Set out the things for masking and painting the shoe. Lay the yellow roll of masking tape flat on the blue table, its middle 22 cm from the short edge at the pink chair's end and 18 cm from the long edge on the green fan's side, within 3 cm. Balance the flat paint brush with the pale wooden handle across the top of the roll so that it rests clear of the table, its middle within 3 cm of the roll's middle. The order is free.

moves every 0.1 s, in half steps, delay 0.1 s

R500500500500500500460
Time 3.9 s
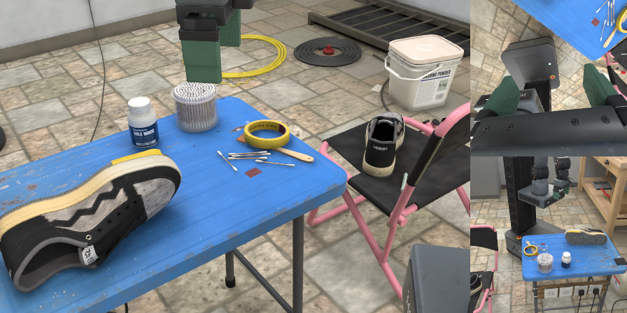C535 R496565385500600500521500598094e554485331

R504504512500500500460
R511510532499498502460
R515520556497494501460
R521528573497492501460
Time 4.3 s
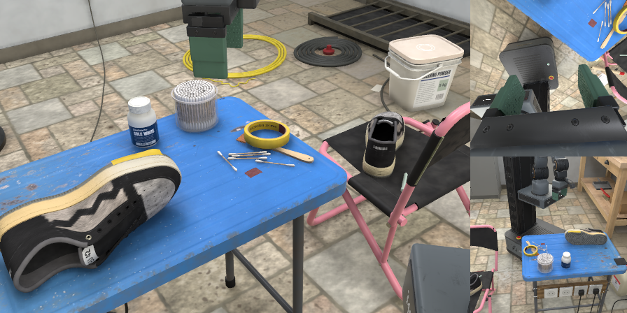C535 R498566389499600499520501598076e553485332

R525536583499492502461
R526542588498494503500
R525550587498494503500
R526554585498492503500
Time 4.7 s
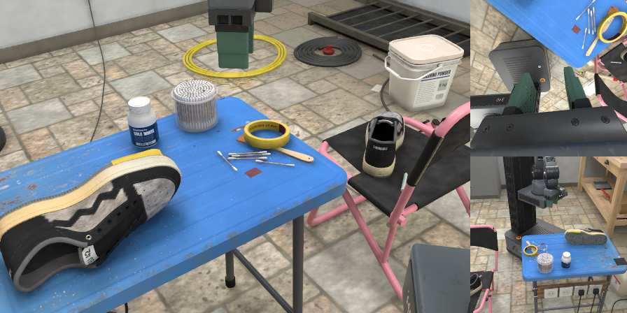C535 R503574407498600497515504599040e550490344

R525558583499492502500
R524562580499494502500
R522568576499494502500
R522570572499494502500
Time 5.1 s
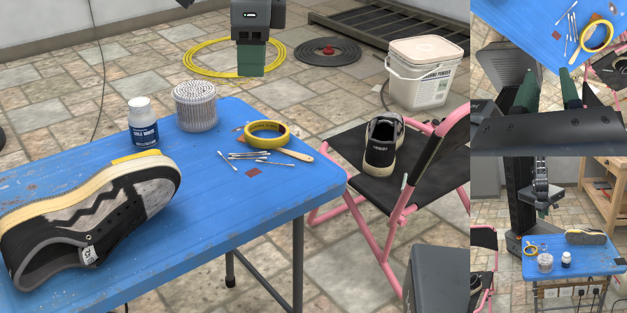C535 R508587424497600495509506599032e547500358

R520576568499494502500
R517582561501494503500
R515586553501496503500
R514588546499496502500
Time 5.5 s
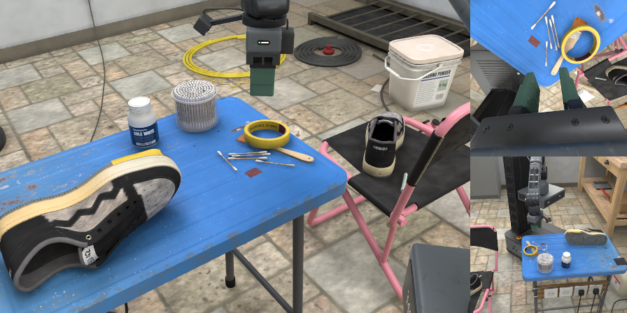C535 R512603438495600493505507600032e546513372

R509584536
R506576525
R503562514
R501548505
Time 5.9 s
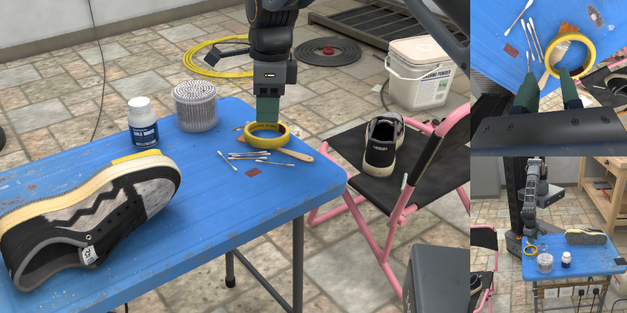C535 R514620445495600492503508600032e545528380

R499530502
hold
hold
hold
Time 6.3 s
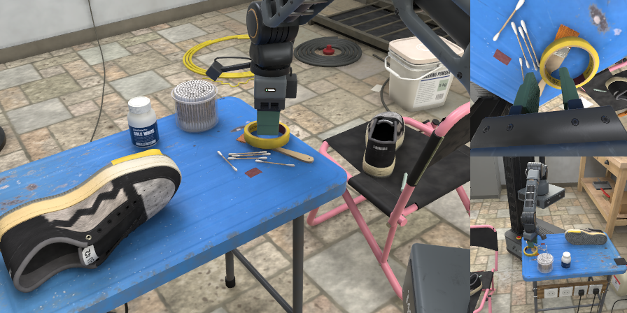C535 R514626445495600493503508600032e544532382

R499502497
R502516492
R504532489501500498489
R503538490
R500532496
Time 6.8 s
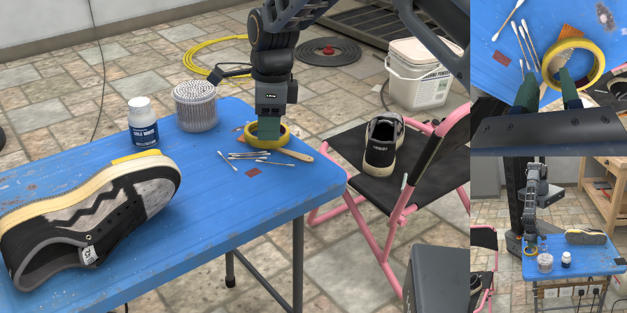C535 R515629444495600493503507600032e544533382

R500516500
R500504500
hold
R500500500500500500488
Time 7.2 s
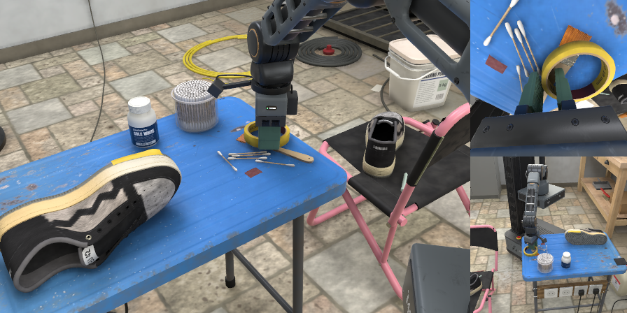C535 R515633444496600493503507600021e544535383

hold
hold
hold
R500494500500500500496
R500484500
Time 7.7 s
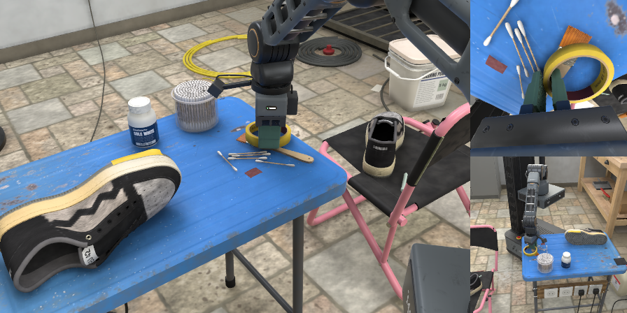C535 R515633444496600493503507600012e544535383

R500470500
R500460500
R500464500
R500480500
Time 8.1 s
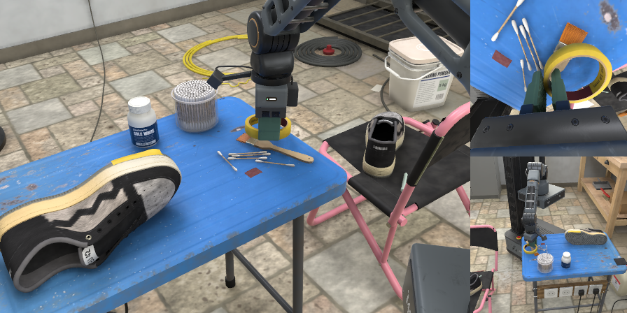C535 R515628444496600493503507600012e544531382

hold
hold
R482496491502488501500
R462492482503474499500
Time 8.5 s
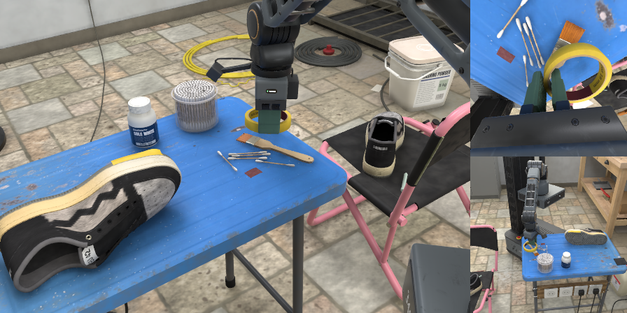C535 R515625444496600493503507600012e544530381

R449492476505466499500
R445494474504464500500
R444498473504464500500
R444500473504464500500
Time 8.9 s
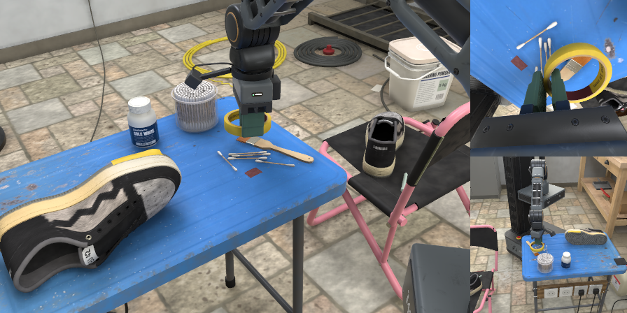C535 R505624439497600495481504598012e539528378

R445502474505464499500
R445506474505464499500
R444512473504464498500
R445520474503466499500
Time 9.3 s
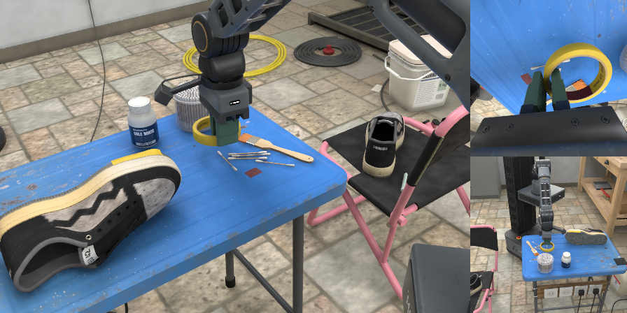C535 R493625433499600498456501590012e533529375

R457534479503474499500
R472544485503484499500
R485540493
R495528497500498500515
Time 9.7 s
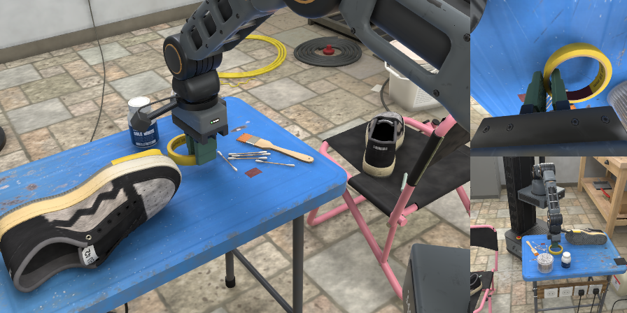C535 R484631429500600500439500579012e527534373

R500514500
hold
hold
hold
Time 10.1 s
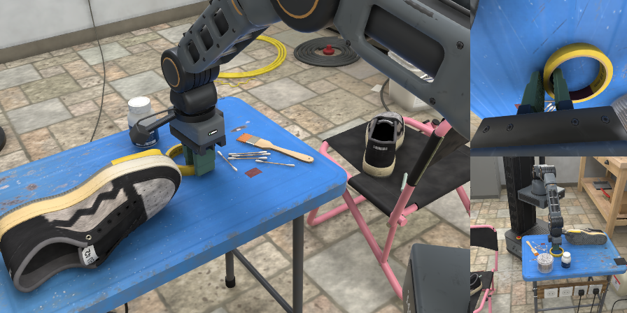C535 R483635429500600500438500579021e526537373

hold
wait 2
R502478501500502500500
R508456502500508500500
R528452508500526500500
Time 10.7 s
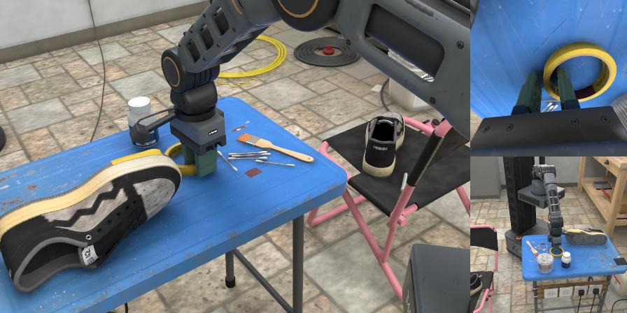C535 R484634429500600500439500579027e526536373

R549468511500544500500
R559480514500554500500
R561488515500556500500
R562494516500556500500
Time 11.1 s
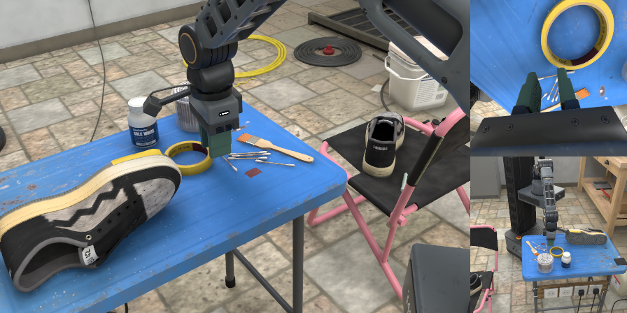C535 R492626431500600500463500593027e532528373

R562496516500556500500
R562498516500556500500
R561500515500556500500
R561502515500556500500
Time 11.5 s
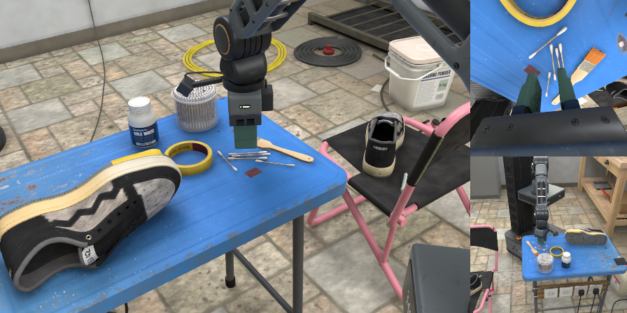C535 R506625434500600501504499600027e538524375

R561504515500556500500
R561510515500554500500
R556516515500550500500
R540526510500532500500
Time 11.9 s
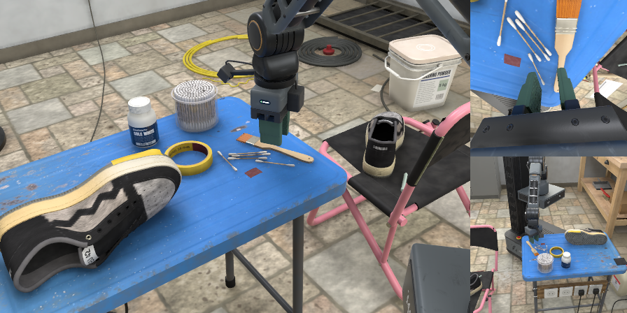C535 R519626438500600500544500590027e545522377

R524528507500514500500
R511520502
hold
hold
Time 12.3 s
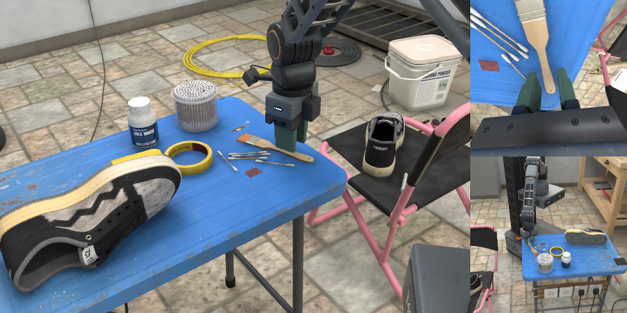C535 R525631439500600500558500582027e547525380

hold
R498512499
R498524499500502500500
R498524499
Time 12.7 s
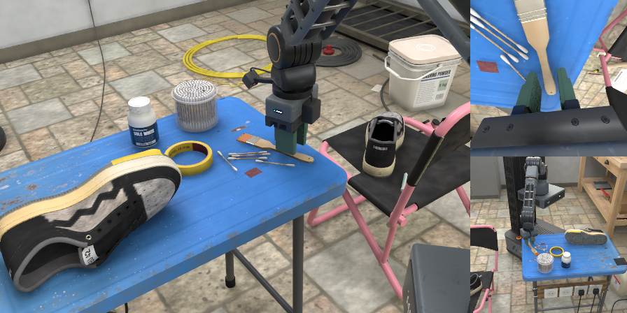C535 R525633439500600500557500582027e547525380

R500516500
R500508500
R500504500
hold
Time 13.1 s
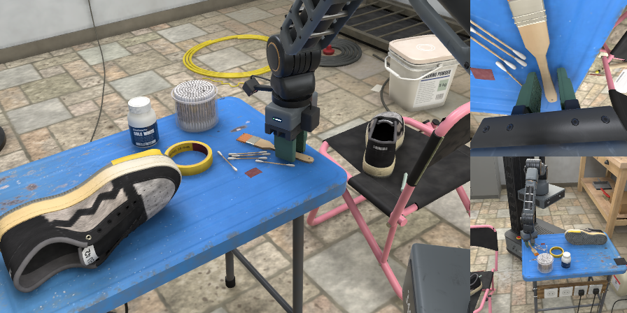C535 R525636439500600500558500581027e547528381

R500500500500500500473
hold
hold
hold
hold
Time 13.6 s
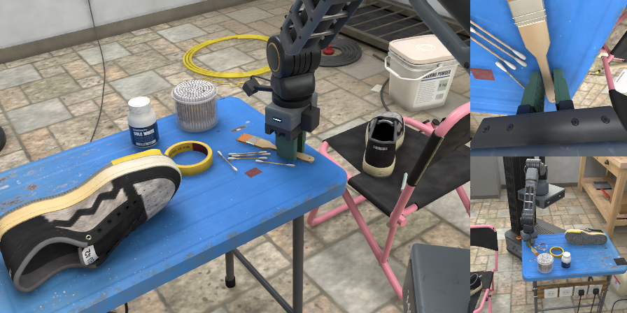C535 R525636439500600500558500581017e547528381

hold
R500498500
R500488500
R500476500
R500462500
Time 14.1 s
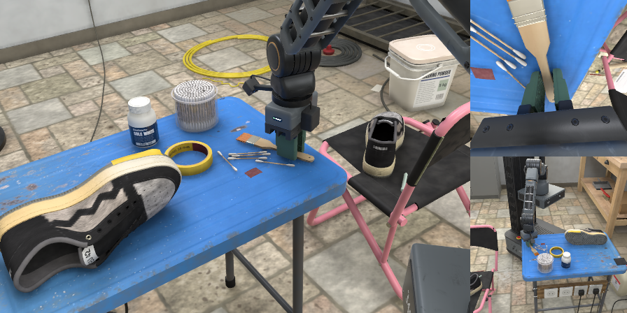C535 R525636439500600500558500581016e547527381

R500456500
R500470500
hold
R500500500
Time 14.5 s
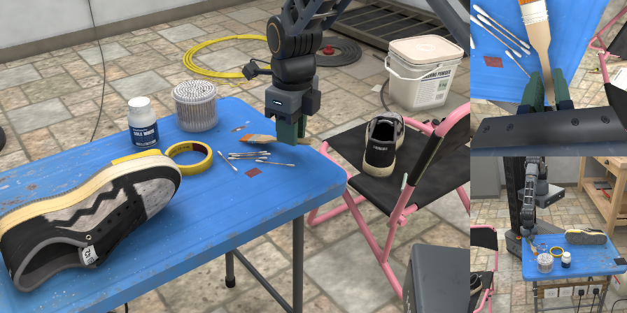C535 R525628439500600500558500581018e548523379

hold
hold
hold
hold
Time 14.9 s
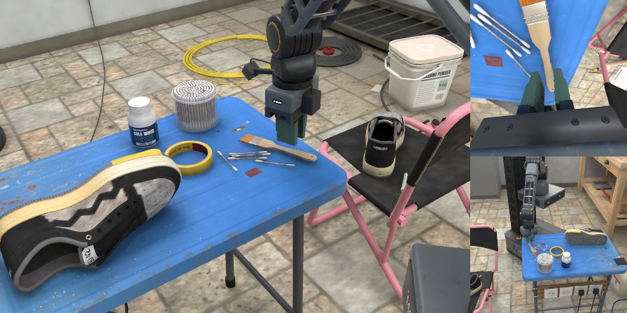C535 R525628439500600500558500581018e548523379

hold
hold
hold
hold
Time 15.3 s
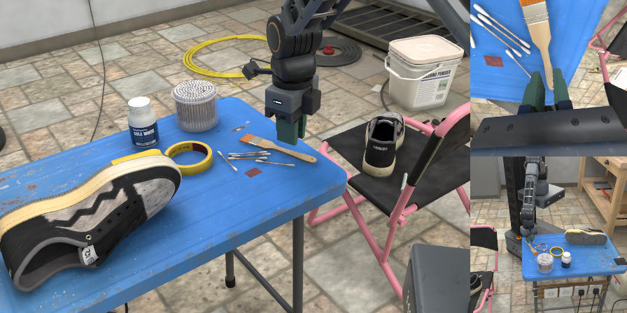C535 R525628439500600500558500581011e548523379

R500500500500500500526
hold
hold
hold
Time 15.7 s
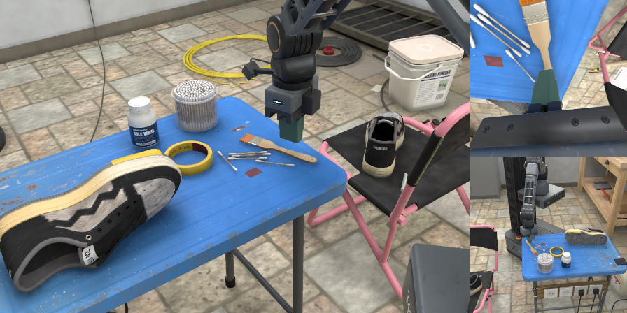C535 R525628439500600500558500581000e548523379

hold
hold
hold
hold
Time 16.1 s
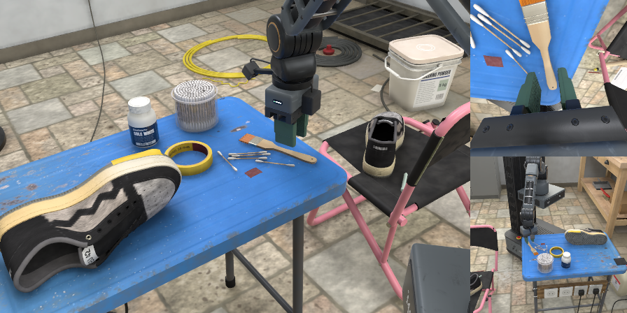C535 R525628439500600500558500581028e548523379

hold
R504508498
R509520496
R509532496
R504534498
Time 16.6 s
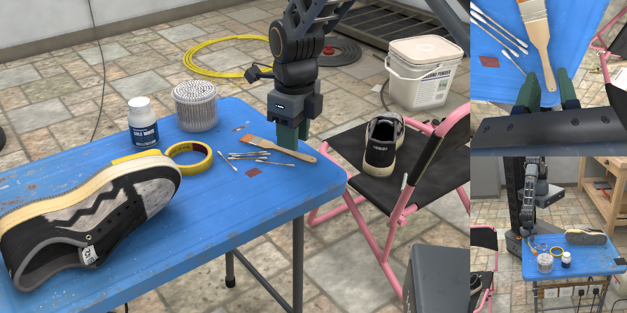C535 R526630439500600500558500581028e548523379

R500528500
R499520502
R500512500
hold
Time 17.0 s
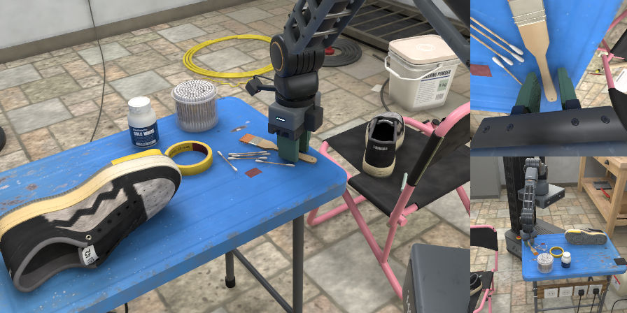C535 R526636439500600500558500581028e547527381

hold
R500498500500498500472
hold
R500500500500500500500
